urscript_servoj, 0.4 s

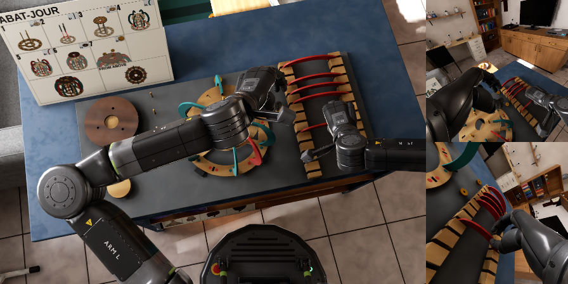R joints 90 34 -116 112 27 -73 81, 498 -139 86, 20 -29 -94, 96 24 13, 14, tips 15 32 124, 24 61 126, 6 62 125, -10 40 66, -21 39 60. L joints 97 47 -77 119 69 -63 80, 464 56 354, 6 -48 -87, -99 11 -12, 20, tips 15 -29 124, 24 -64 125, 7 -64 125, -10 -40 66, -22 -39 59. Torso joints 323. Base. Camera 138 190 1165, 27 1 -96, 0 -100 -1
servoj([1.5626, 0.5903, -2.0184, 1.9532, 0.4683, -1.2669, 1.4126]) # right
rq_move(218) # right
set_thumb([0.015, 0.032, 0.124]) # right
set_index([0.024, 0.061, 0.126]) # right
set_middle([0.006, 0.062, 0.125]) # right
set_ring([-0.010, 0.040, 0.066]) # right
set_little([-0.021, 0.039, 0.060]) # right
servoj([1.6980, 0.8283, -1.3468, 2.0825, 1.2066, -1.0941, 1.3931]) # left
rq_move(201) # left
set_thumb([0.015, -0.029, 0.124]) # left
set_index([0.024, -0.064, 0.125]) # left
set_middle([0.007, -0.064, 0.125]) # left
set_ring([-0.010, -0.040, 0.066]) # left
set_little([-0.022, -0.039, 0.059]) # left
set_torso([0.323])
set_base([0.000, 0.000, 0.0000])

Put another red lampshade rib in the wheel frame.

servoj([1.5215, 0.5830, -2.0267, 1.9275, 0.4268, -1.2537, 1.4282]) # right
rq_move(247) # right
set_thumb([0.015, 0.037, 0.124]) # right
set_index([0.024, 0.055, 0.126]) # right
set_middle([0.006, 0.055, 0.126]) # right
set_ring([-0.010, 0.040, 0.067]) # right
rq_move(202) # left
set_index([0.023, -0.064, 0.125]) # left
set_middle([0.006, -0.064, 0.125]) # left
set_ring([-0.010, -0.041, 0.065]) # left
set_little([-0.021, -0.039, 0.059]) # left
set_base([0.000, 0.000, -0.0004])
